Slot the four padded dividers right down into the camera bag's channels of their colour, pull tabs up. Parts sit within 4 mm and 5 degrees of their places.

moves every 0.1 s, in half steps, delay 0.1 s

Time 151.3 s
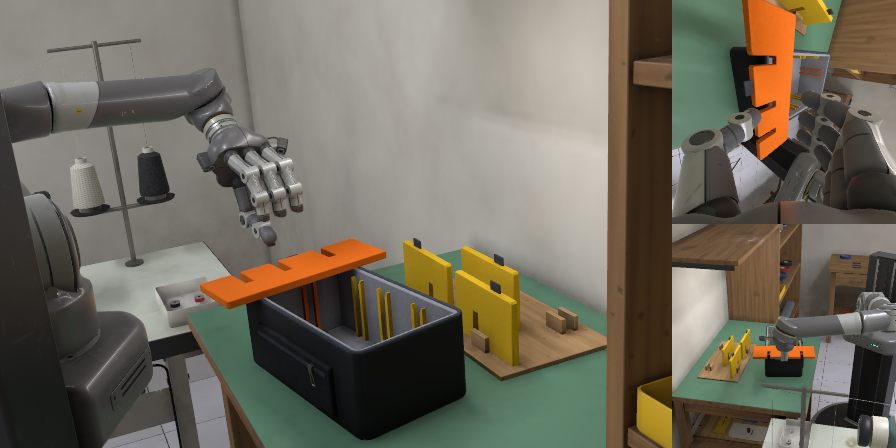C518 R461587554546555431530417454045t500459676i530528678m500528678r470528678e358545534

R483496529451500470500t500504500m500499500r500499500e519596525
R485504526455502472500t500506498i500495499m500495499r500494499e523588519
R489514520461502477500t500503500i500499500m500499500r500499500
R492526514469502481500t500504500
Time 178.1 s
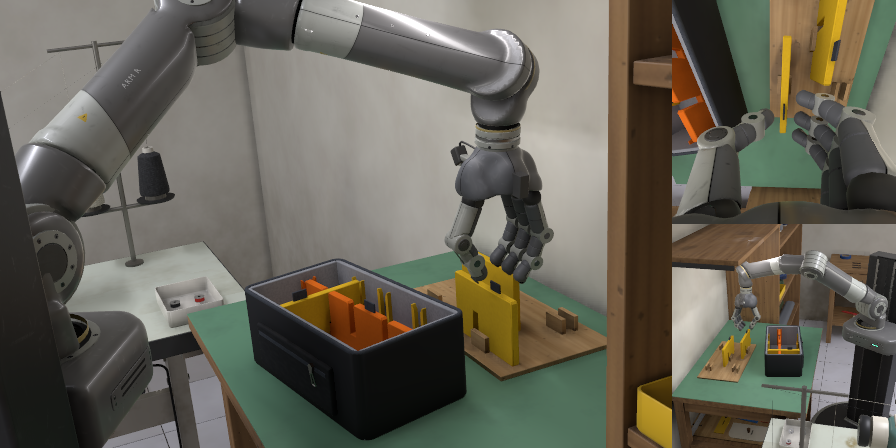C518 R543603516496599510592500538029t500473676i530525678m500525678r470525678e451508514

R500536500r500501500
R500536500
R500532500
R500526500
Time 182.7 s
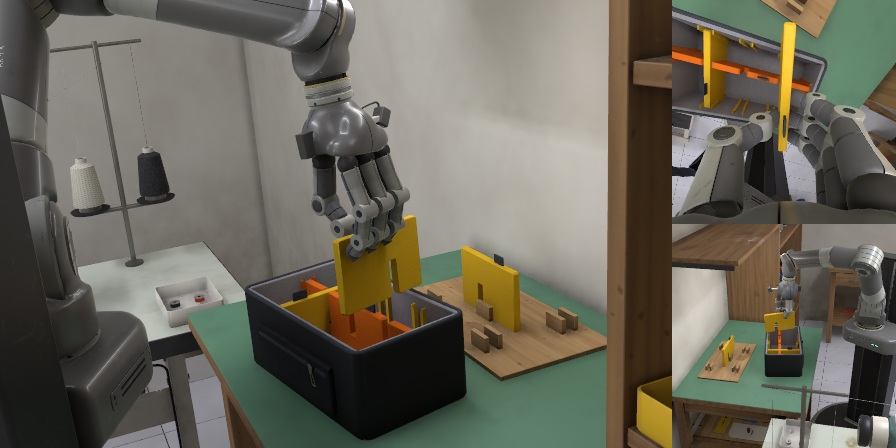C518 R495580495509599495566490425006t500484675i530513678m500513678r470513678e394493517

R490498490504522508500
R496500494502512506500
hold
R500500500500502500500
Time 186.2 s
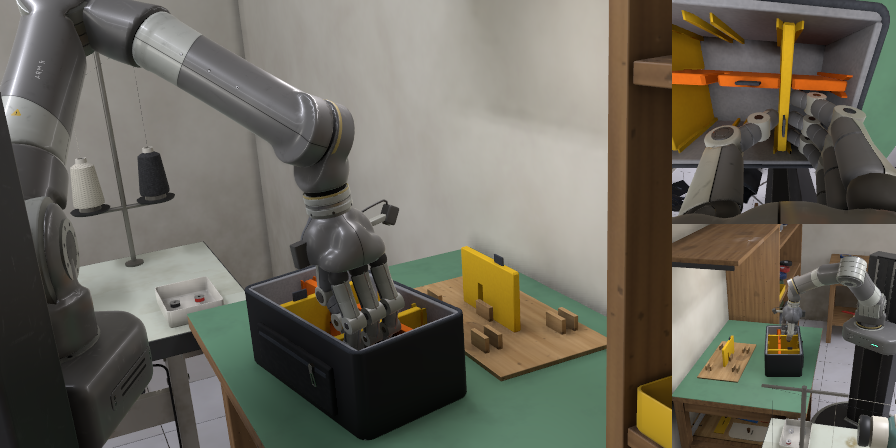C518 R493613492511599503556496417010t500482676i530515678m500515678r470515678e403502526

Rt500495500i500506500m500506500r500507500
Rr500505500
R500494500i500503500
R500488500
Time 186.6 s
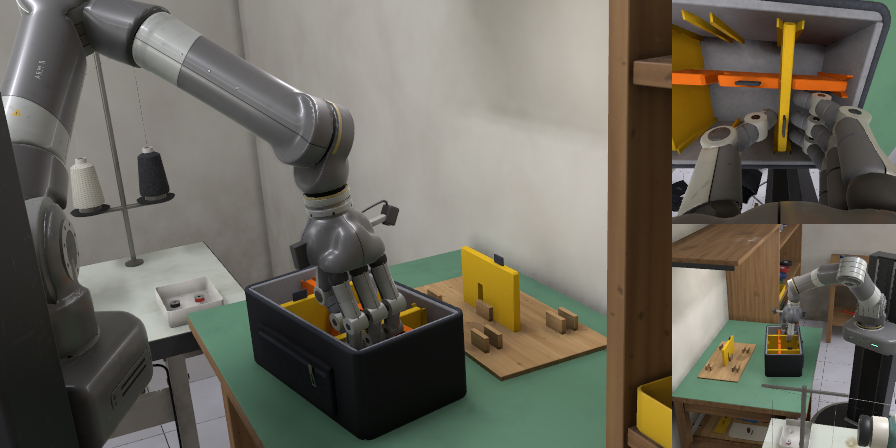C518 R493613492511599503556496417020t500477676i530521678m500521678r470520678e403502526

R500478500
R502464502
R510452508500494496500
R519448517502486492500
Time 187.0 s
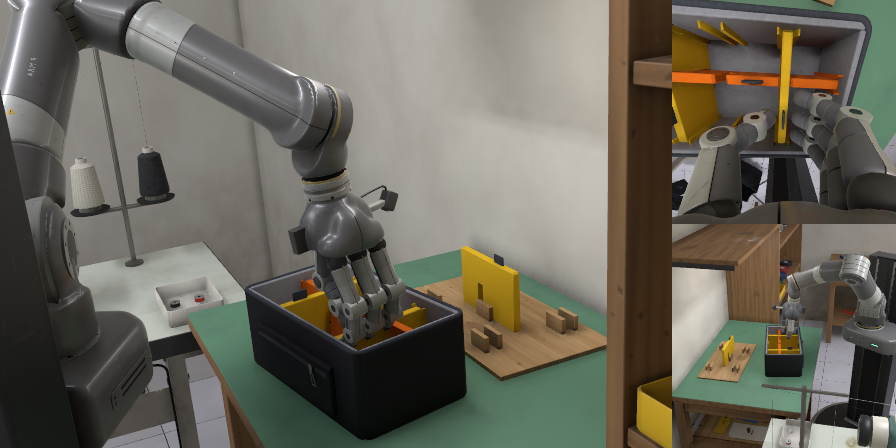C518 R494605493513599503557495418021t500477676i530521678m500521678r470521678e399499524

R531450527505476484500
R543456537505470476500
R552464550505462472500
R562476558505456468500
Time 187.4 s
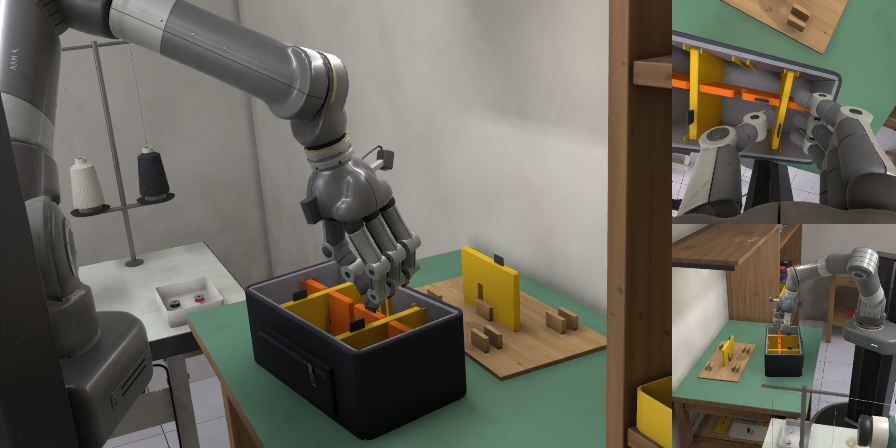C518 R503596502527596511573488433021t500477676i530521678m500521678r470521678e396493518

R570484562503452466500e517476475
R576488565499450468500
R578494569493448476500
R582496571486448486500
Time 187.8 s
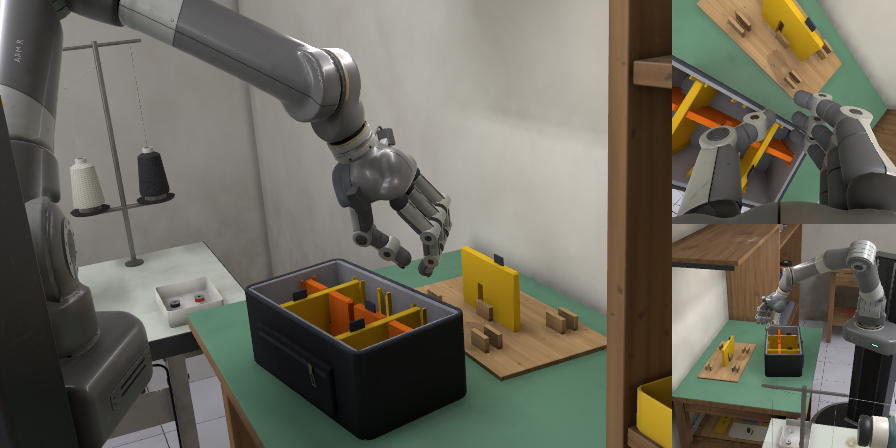C518 R519593516540589523588470464021t500477676i530521678m500521678r470521678e403489514

R584500571482448497500
R580504571478448507500e599538525
R572508562479454515500e603550526
R560512552481462521500
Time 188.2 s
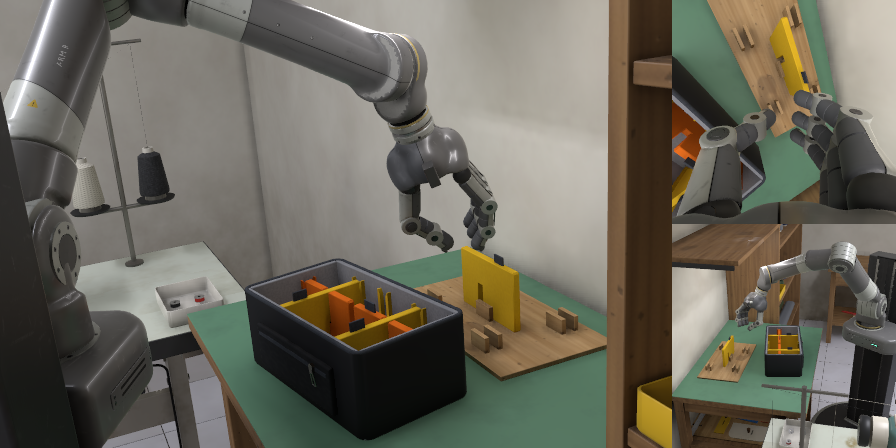C518 R536593532527594522596472505021t500477676i530521678m500521678r470521678e424496518

R553512542483466525500
R549514538485468526500
R545518536487472524500
R533520529491478518500
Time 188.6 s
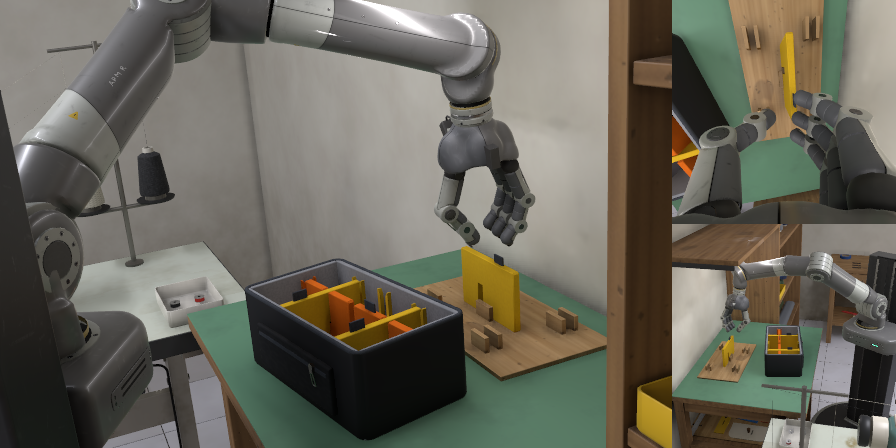C518 R546597540504599513595492530021t500477676i530521678m500521678r470521678e447510519

R525518521496484514500
R514514512498490508500
R506510504
R500504502
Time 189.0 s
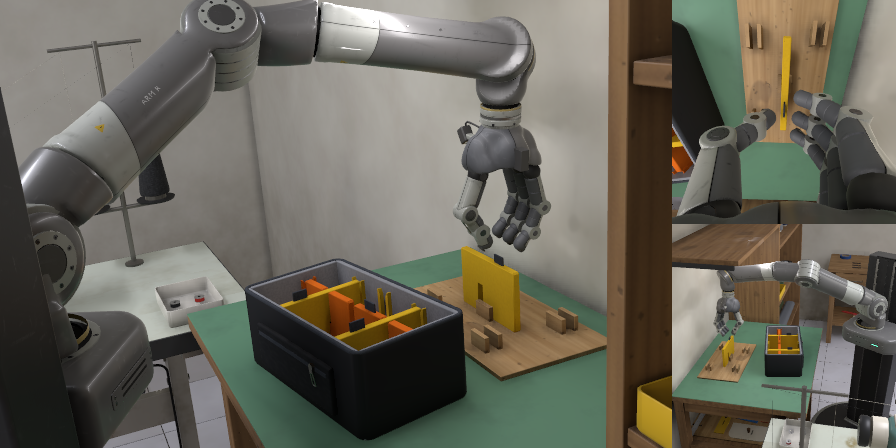C518 R550600543496599510592500538021t500477676i530521678m500521678r470521678e456517517

R498502500500500500500
hold
hold
hold
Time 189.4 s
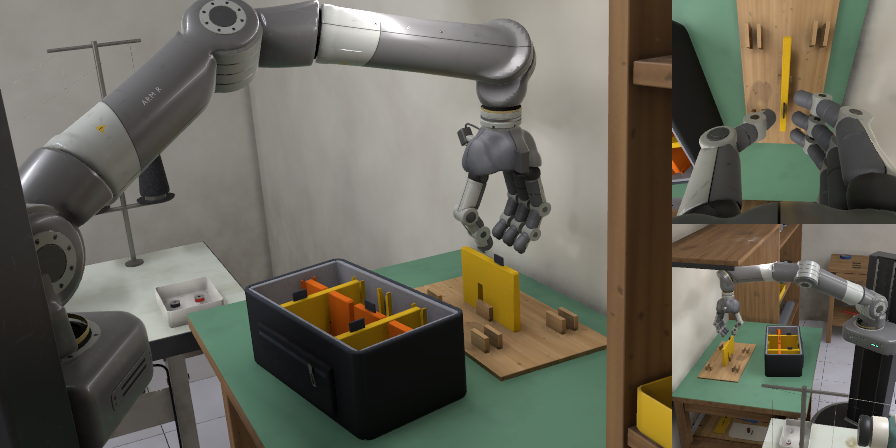C518 R549600543496599509592500538021t500477676i530521678m500521678r470521678e456517518

R500504500t500497500i500503500m500503500r500503500
R500512500t500495500i500504500m500505500r500505500
R500524500t500496500i500504500m500504500
R500532500
R500536500
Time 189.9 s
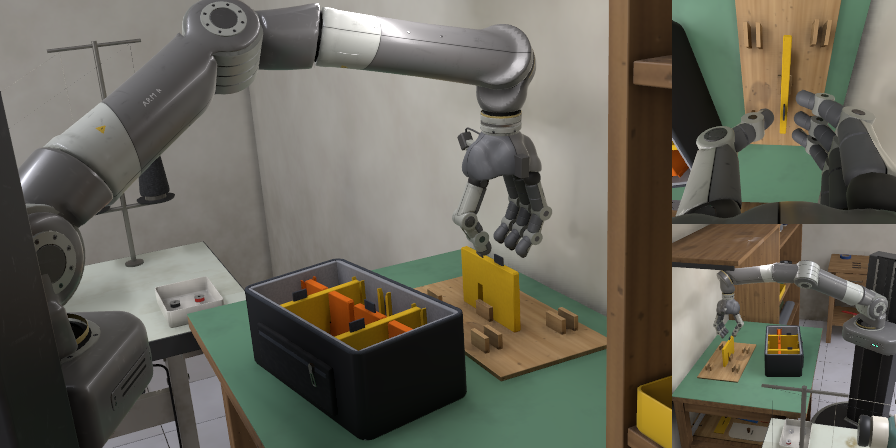C518 R549604543496599509592500538029t500473676i530525678m500525678r470525678e457519518

R500536502
R500532500
R500526498e502514508
R500516500e500512508
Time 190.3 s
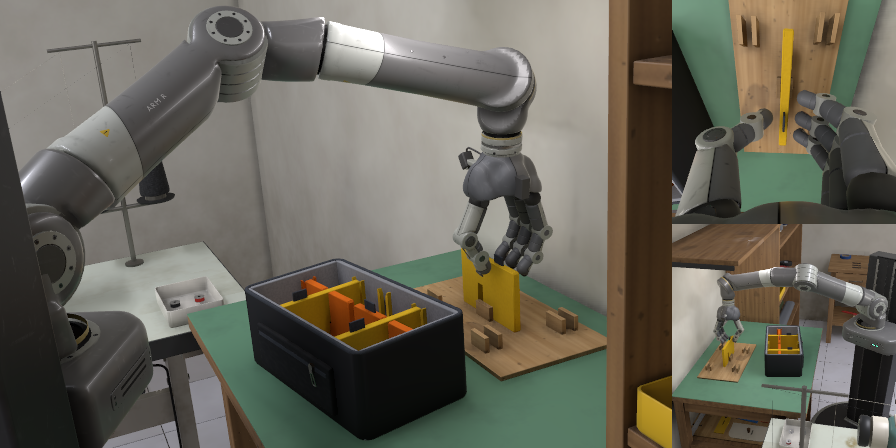C518 R550612543496599509592500538030t500472676i530525678m500525678r470526678e457522520

R500508502
R500504500
hold
hold
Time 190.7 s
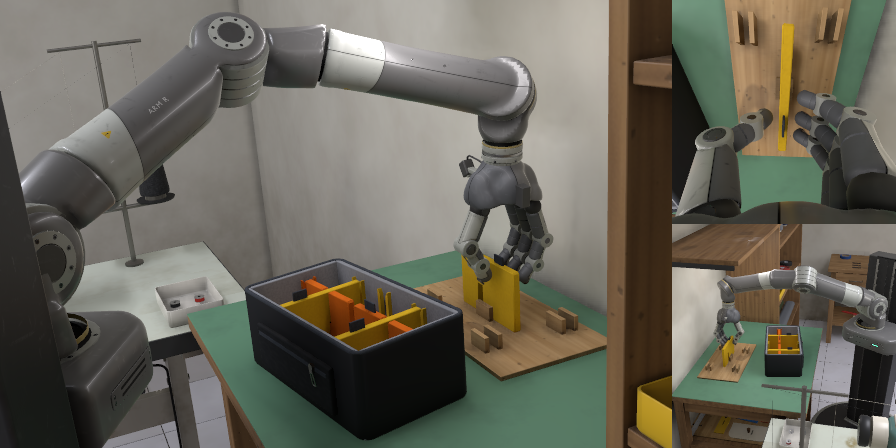C518 R550613543496599509592500538030t500472676i530525678m500525678r470526678e457523520

hold
Rt500505500i500495500m500495500r500495500
hold
Rt500505500i500495500m500495500r500495500
Rt500505500i500494500m500495500r500495500
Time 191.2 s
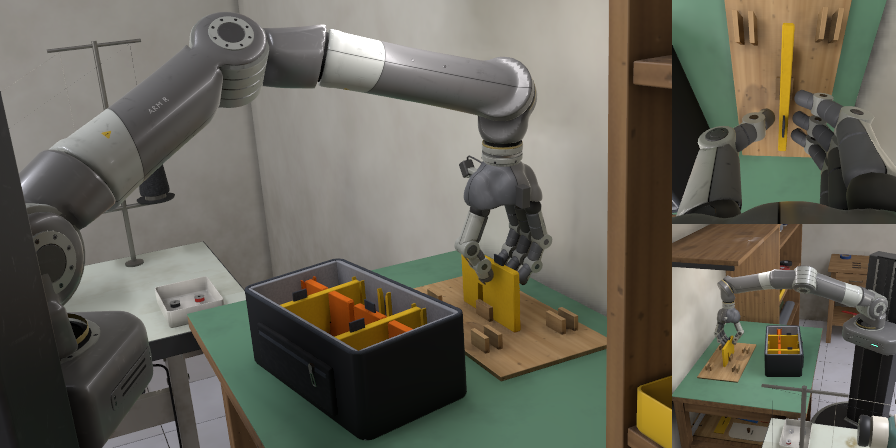C518 R550613543496599510592500538021t500477676i530521678m500521678r470521678e457522520

Rt500505500i500495500m500495500r500495500
Rt500505500i500494500m500495500r500495500
Rt500505500i500494500m500495500r500495500
Rt500505500i500494500m500495500r500495500
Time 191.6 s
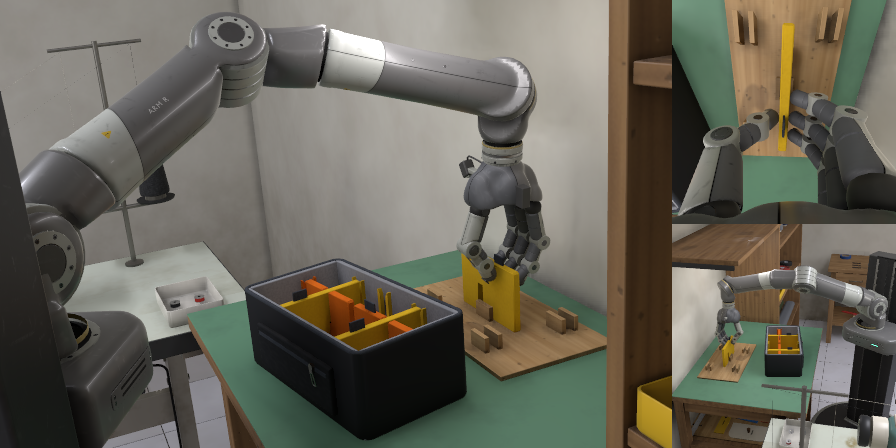C518 R550613543496599510592500538010t500482676i530515679m500515678r470516678e457522520

Rt500499500i500499500m500495500r500494500
Rt500506497i500496498m500497498r500497498
Rt500518492i500491496m500493496r500492496
Rt500528485i500486493m500488494r500488494
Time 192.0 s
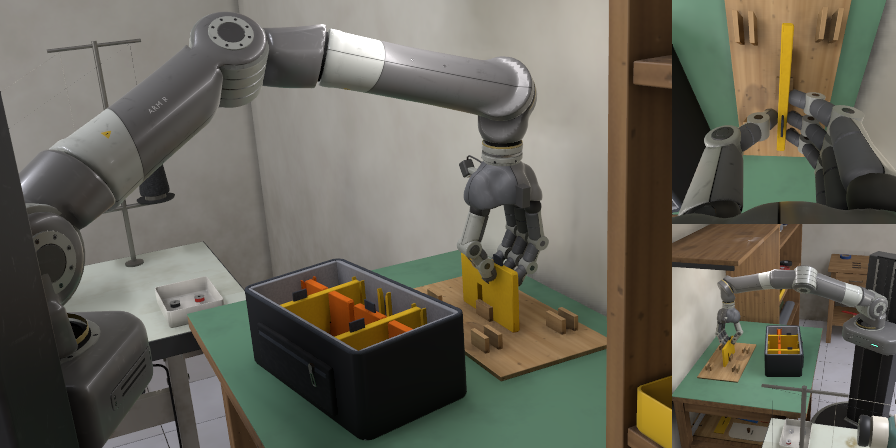C518 R550613543496599510592500538008t500482676i530513678m500513678r470513678e457522520

R500496500t500529485i500485493m500486494r500486494
R500490500i500484493
R498478498502500498500
R494466498502500496500r500485494
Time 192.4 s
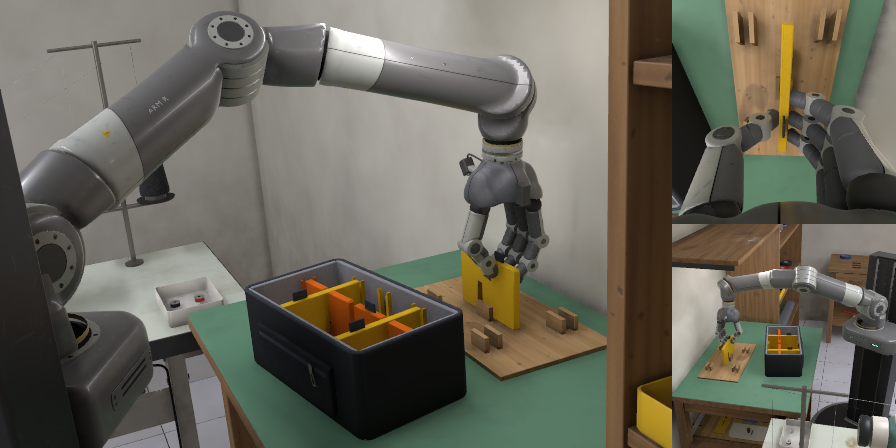C518 R550611543497599510592499538006t500484675i530513678m500513677r470513678e457521520

R488450496504500490500
R480436493507500480500
R470426489511500472500
R461424483513502466500e388410490
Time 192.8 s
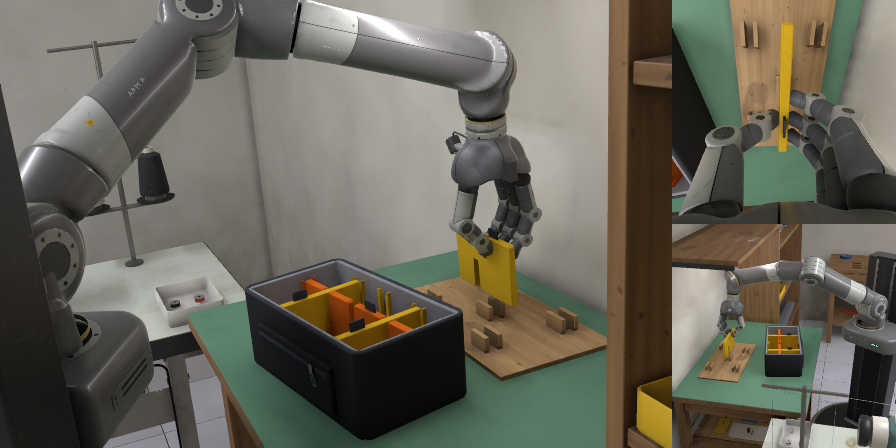C518 R546598542511598516591484538006t500484675i530513678m500513677r470513678e443507519

R451432478513506466500e380416484
R441446476509512470500e383422470
R431460472505520478500e394424450
R423472467502530488500e404436443
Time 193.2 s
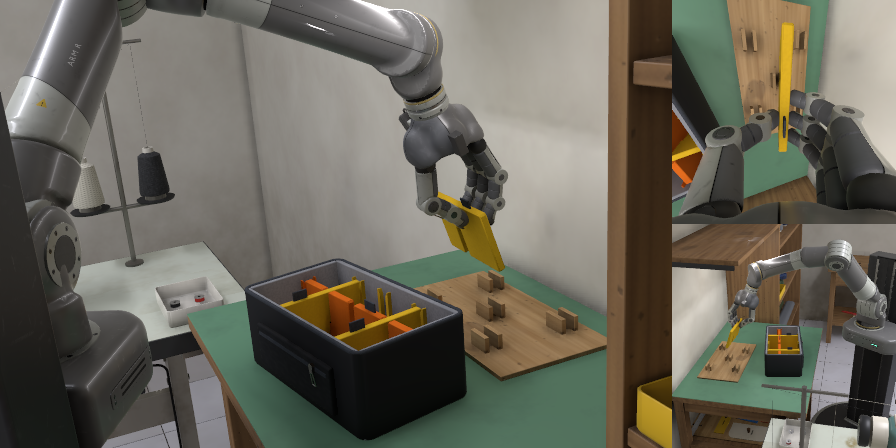C518 R534586537534592522588461527006t500484675i530513678m500513677r470513678e418488511

R417482467500540496500e410454453
R413492471496548504500e417476473
R413494471496552510500e422494493
R417494469496556514500e423514517
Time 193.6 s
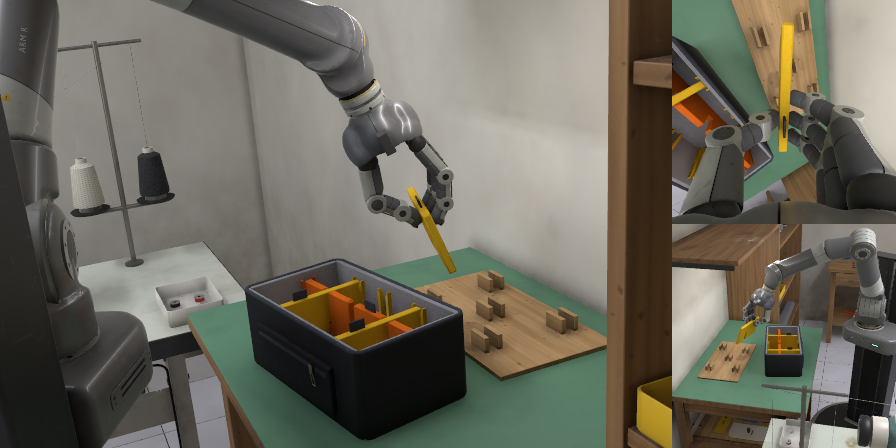C518 R515583529538592510592462496006t500484675i530513678m500513677r470513678e399481503

R419492467497558518500e429530534
R425492467499558520500e443532534
R429490464501558522500
R435490460503556524500
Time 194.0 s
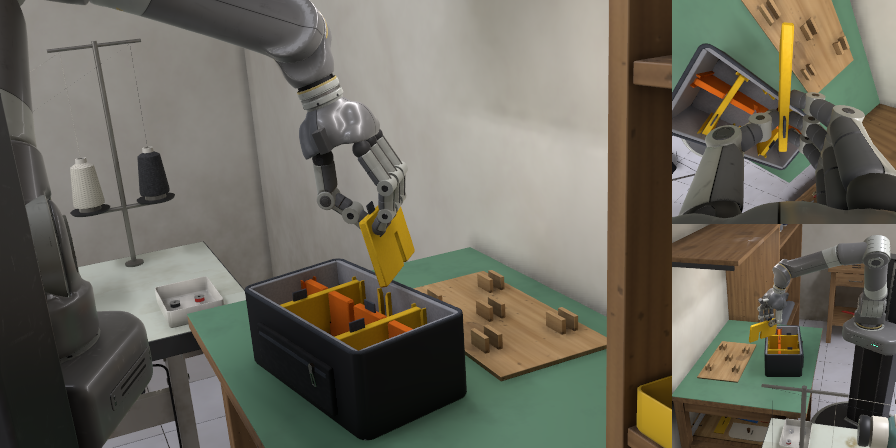C518 R498581521527596496586474457006t500484675i530513678m500513677r470513678e386486508

R439490460505556524500
R447492462507552522500
R457492467507546520500
R467494473505538516500
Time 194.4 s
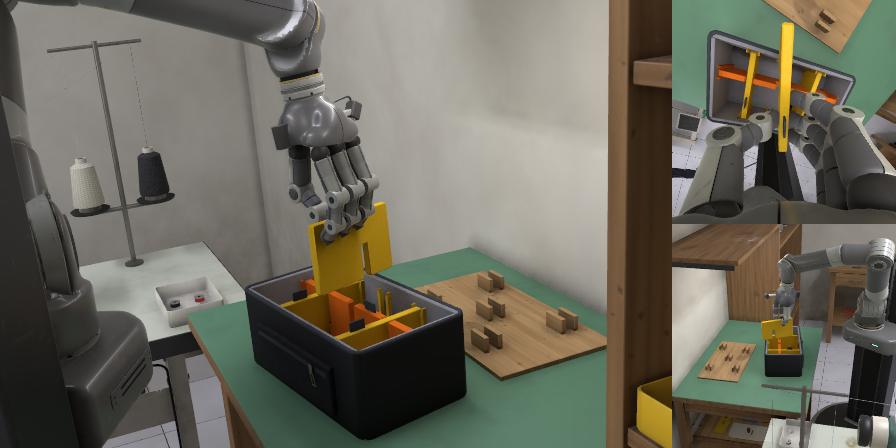C518 R485580513509599496567490426006t500484675i530513678m500513677r470513678e384487508

R477496481504530512500
R486498490502518508500
R496500494500510504500
hold
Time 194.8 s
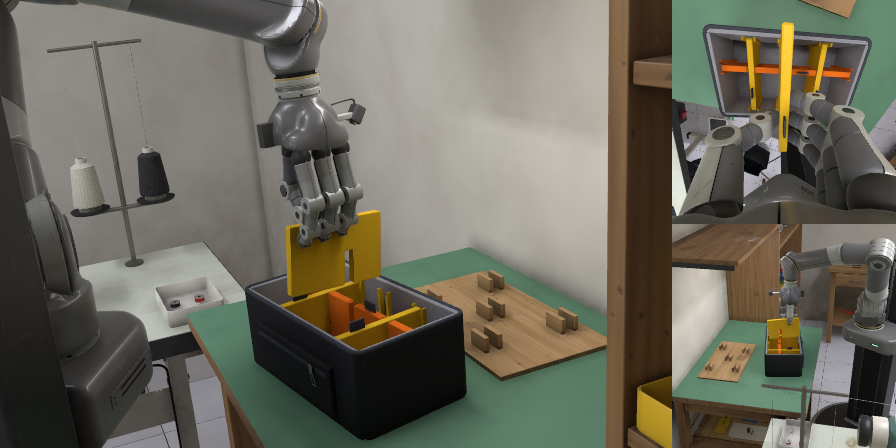C518 R482580510503600497555496416006t500484675i530513678m500513677r470513678e384487508

hold
R500500500500500502500
hold
hold
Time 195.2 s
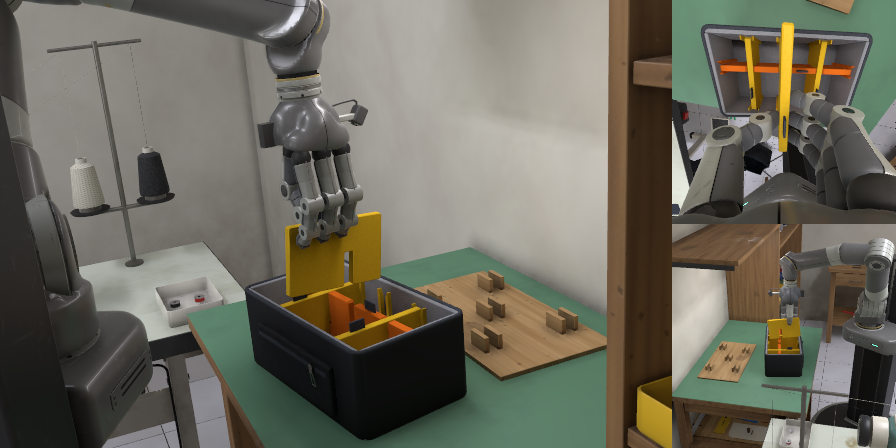C518 R482580510502600497554496416006t500484675i530513678m500513677r470513678e385487509

hold
R500502502
R500508502
R502516502498500498500
R502520502
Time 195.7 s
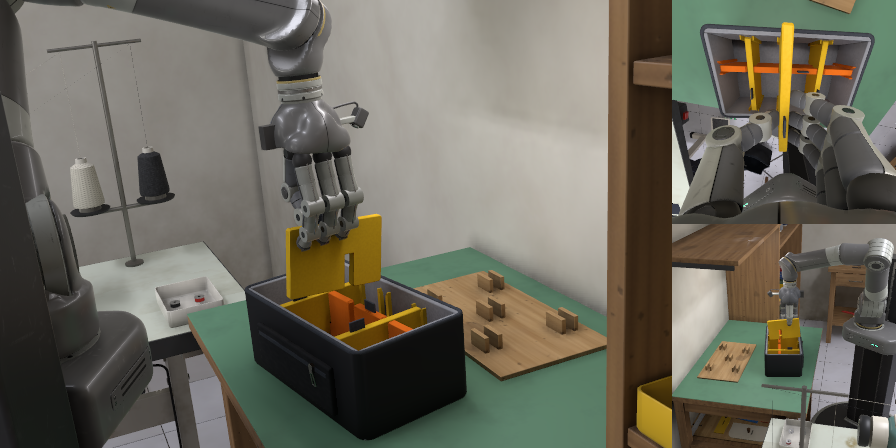C518 R482582510502600496554495416006t500484675i530513678m500513677r470513678e385488510

R506520504502500498500
R508518504
R502520500504500494500
R494526498504500492500
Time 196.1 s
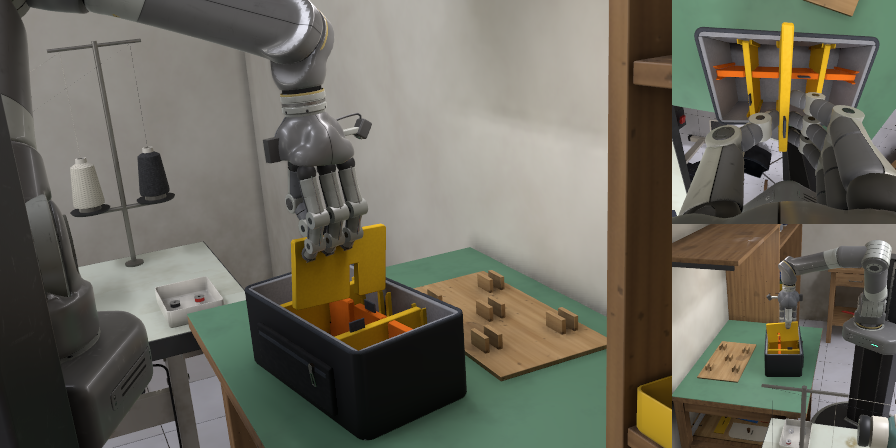C518 R483586511504600498554496416006t500484675i530513678m500513677r470513678e385489511

R490532496504500490500
R492542494504500490500
R494550496504500494500
R496554496504500496500
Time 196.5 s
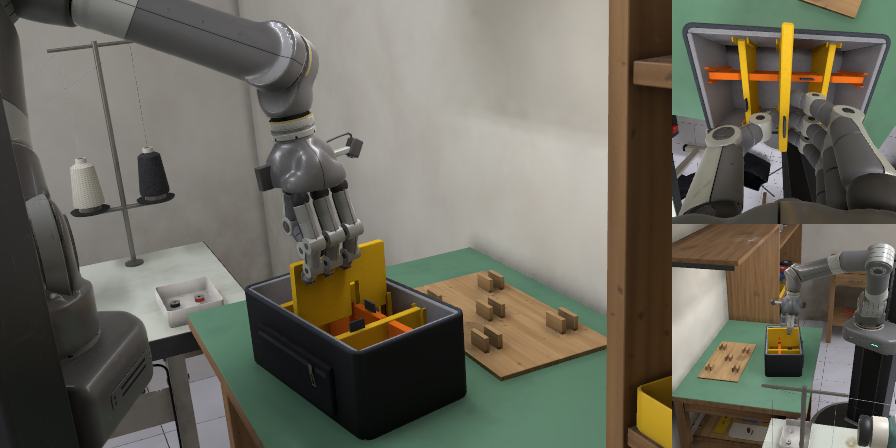C518 R481595510510599501554495416006t500484675i530513678m500513677r470513678e382491513

R498558498
R498556500
R500550500
R500542500
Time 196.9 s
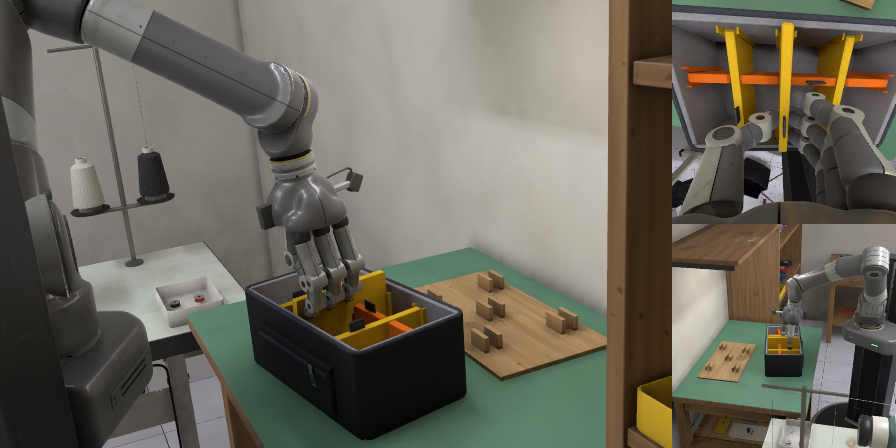C518 R481608510511599502554495416006t500484675i530513678m500513677r470513678e386494517

R498530500
R498522500
R500514500
R502508500t500526487r500484493
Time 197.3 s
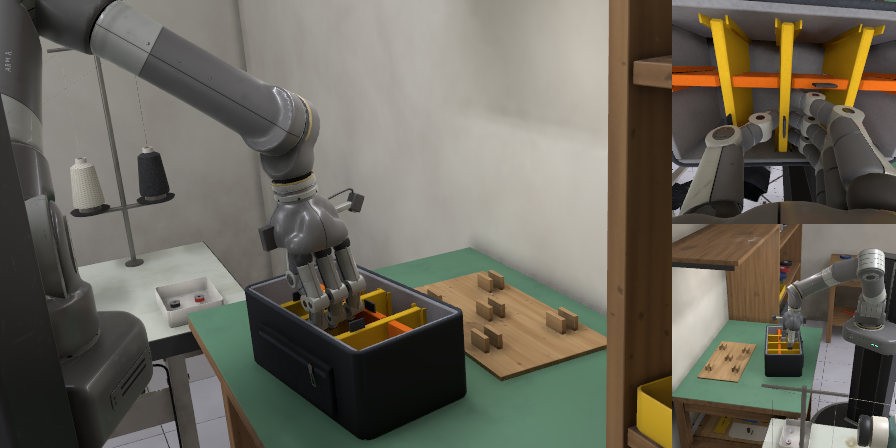C518 R481613510511599502554495416006t500484675i530513678m500513677r470513678e388495519

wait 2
Rt500514494i500492497m500493497r500492497
R500500500t500501500i500499500m500499500r500499500
Rt500499500i500501500m500501500r500501500
Rt500498500i500503500m500503500r500503500
